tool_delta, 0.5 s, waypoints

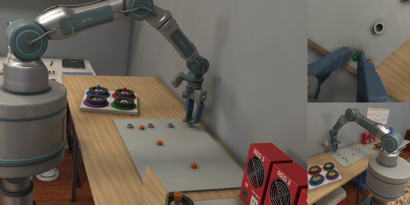R 228 637 1623, 0 100 0, -64 0 77, 24. Base. Camera 676, 4 33 94, 99 -11 0

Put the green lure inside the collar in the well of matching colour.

R500499500500500500476 B500500500
